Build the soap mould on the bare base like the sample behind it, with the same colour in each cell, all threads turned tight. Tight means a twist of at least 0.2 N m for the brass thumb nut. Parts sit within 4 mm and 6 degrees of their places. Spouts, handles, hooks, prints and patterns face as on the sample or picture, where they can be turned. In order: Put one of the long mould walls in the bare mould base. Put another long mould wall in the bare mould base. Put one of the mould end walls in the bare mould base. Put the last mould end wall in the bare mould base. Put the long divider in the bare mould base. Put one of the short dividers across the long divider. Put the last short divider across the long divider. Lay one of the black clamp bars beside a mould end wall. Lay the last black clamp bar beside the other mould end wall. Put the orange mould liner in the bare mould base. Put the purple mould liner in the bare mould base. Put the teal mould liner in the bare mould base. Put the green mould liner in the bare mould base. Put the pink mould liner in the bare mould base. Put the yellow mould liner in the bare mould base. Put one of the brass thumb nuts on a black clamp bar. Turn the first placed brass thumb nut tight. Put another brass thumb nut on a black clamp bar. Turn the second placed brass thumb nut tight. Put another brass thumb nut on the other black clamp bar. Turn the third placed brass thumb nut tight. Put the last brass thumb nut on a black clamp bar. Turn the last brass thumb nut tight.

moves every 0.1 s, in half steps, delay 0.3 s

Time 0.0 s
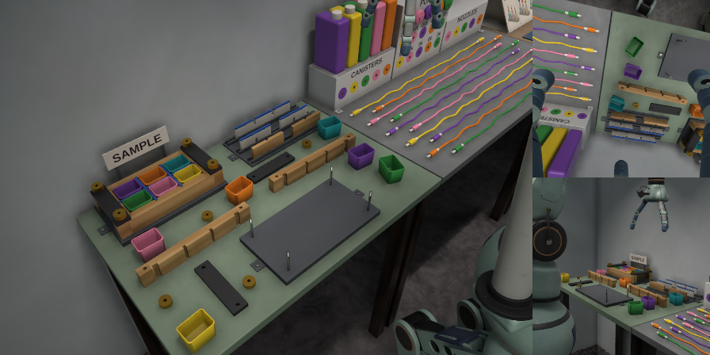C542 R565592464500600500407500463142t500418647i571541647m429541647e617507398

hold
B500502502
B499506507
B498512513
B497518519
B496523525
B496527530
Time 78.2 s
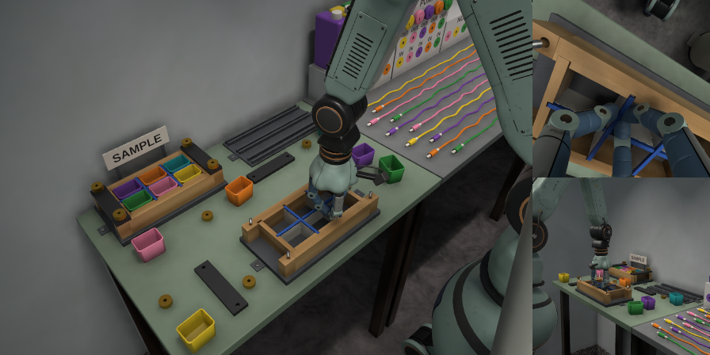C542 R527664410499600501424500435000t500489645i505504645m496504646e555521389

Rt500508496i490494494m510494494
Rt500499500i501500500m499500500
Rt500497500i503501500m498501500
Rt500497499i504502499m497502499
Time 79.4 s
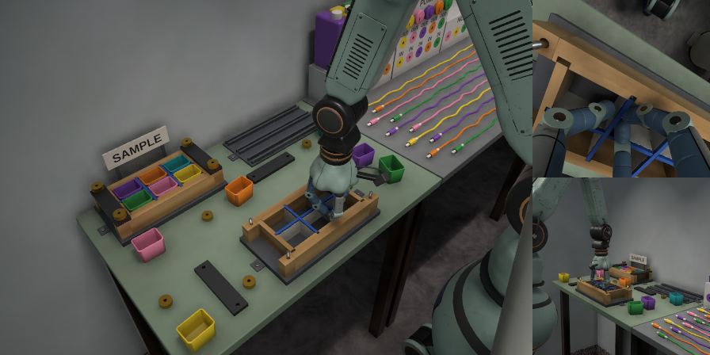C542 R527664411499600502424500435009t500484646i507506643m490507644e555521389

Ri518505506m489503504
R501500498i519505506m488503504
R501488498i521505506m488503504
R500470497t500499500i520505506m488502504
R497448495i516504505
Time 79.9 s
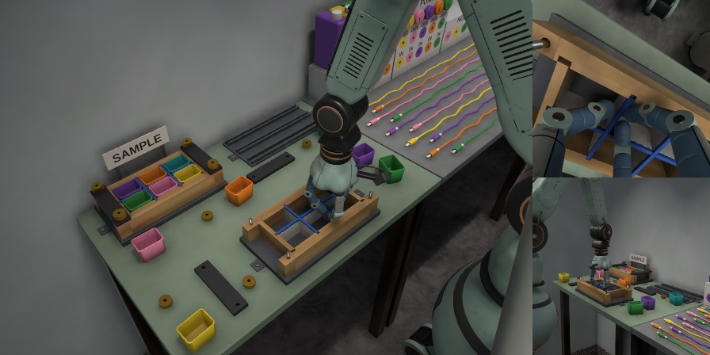C542 R527664411498600502424500435012t500483646i509507643m488509645e555521389

R485442487t500488500i520509501m490506500
R465460476t500481500i509508497m490508498
R443484463i502505497m493507498
R420502449498500499500t500491500i497502498
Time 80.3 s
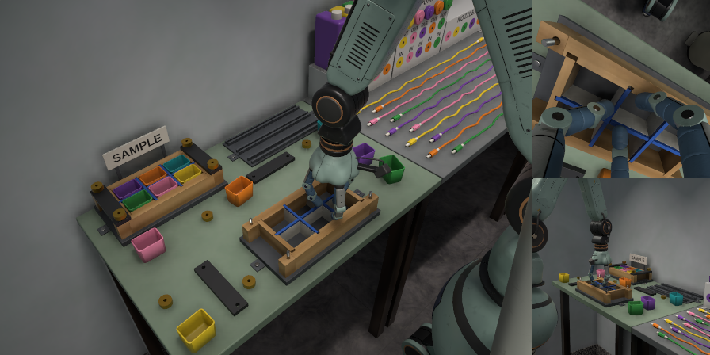C542 R527657410499600502424500435032t500482646i527512650m477511649e560517385

R405512439
R399518434
R399518434497500500500
R397516433
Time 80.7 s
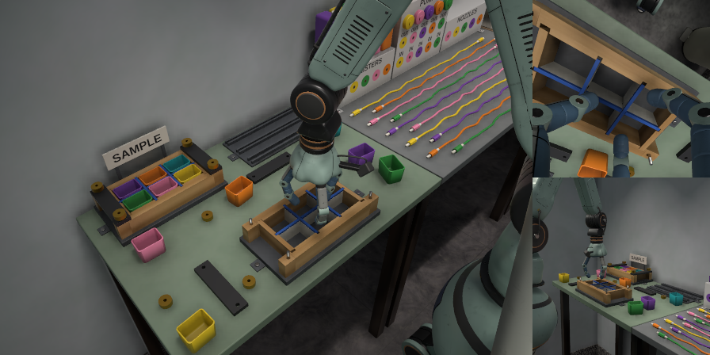C542 R515652402499600502424501435058t500464646i534519647m469518647e558517380

R397516433
R399516434
R409518440497500500500
R426518451
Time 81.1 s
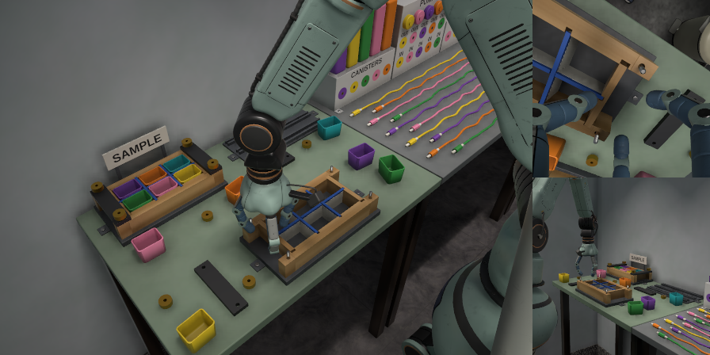C542 R493655388500600501424501435058t500463646i533519647m468519647e543523377

R447520467
R473522483
R491520495
R498510499
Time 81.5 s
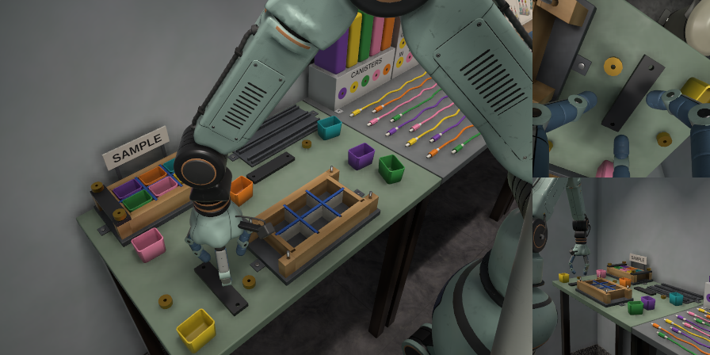C542 R473659375501600500424501435058t500463646i533519647m468519647e531532371

hold
R500500500
hold
R500506500
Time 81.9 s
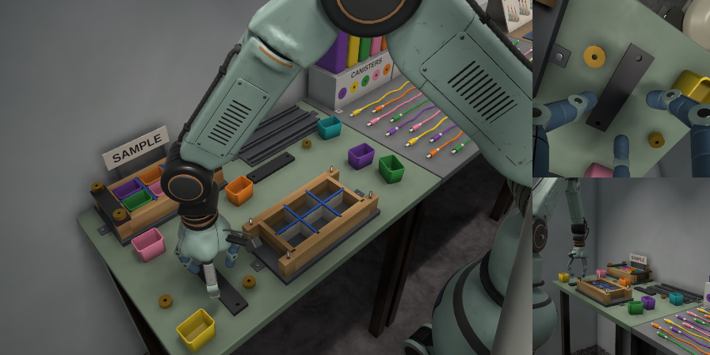C542 R469663372501600500424501435058t500463646i533519647m468519647e527535370

R500516500
R500528500
R500538500
R500540500
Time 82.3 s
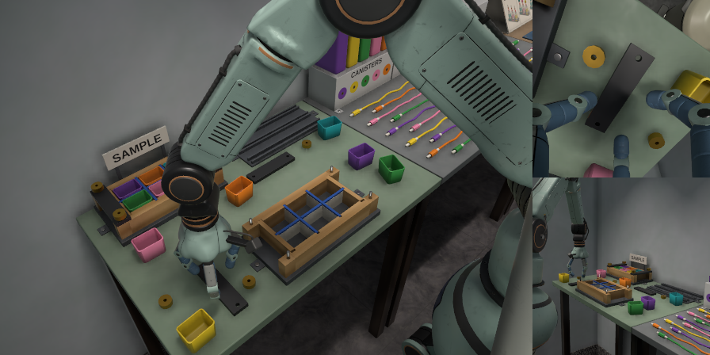C542 R469664372500600500424500435058t500463646i533519647m468519647e527536370

R500536500
R500522500
R500510500
hold
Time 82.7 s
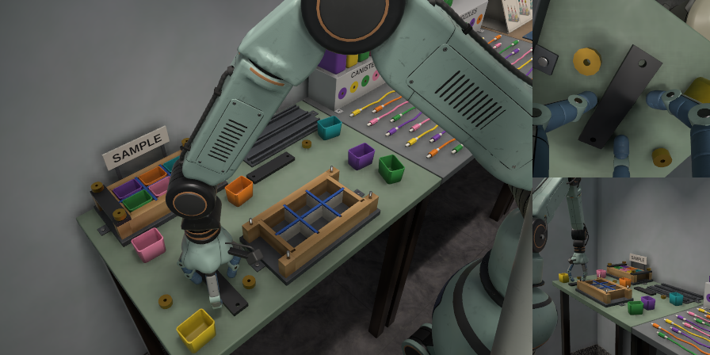C542 R469672372501600500424500435058t500463646i533519647m468519647e523540371

hold
Rt500504500i496498500m504498500
hold
Rt500504500i496498500m504498500
Rt500504500i496498500m504498500
